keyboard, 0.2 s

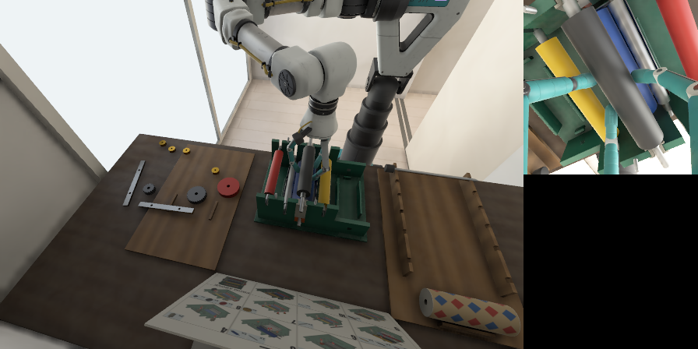R 117 518 432, -1 100 -3, -30 3 95, 41, tips 0 -24 199, 26 17 203, -21 13 198. Base. Camera 644, -3 77 63, 100 4 0

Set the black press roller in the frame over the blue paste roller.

> f3 i1 l1 x15
